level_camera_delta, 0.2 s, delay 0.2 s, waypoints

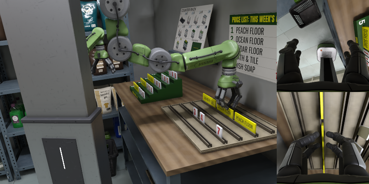R 378 425 993, 0 100 0, -98 0 -22, 16, tips 19 -16 146, 18 16 146, -18 16 147, -18 -16 146. L -275 335 1563, 0 100 0, 98 0 -19, 126, tips 18 74 147, 18 -74 147, -18 -74 147, -18 74 147. Base. Camera 503, -3 31 95, 100 9 0

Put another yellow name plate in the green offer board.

R500514500500499500487t500506500i500492500m500491500r500507500 L500500500500500500500 B500501500
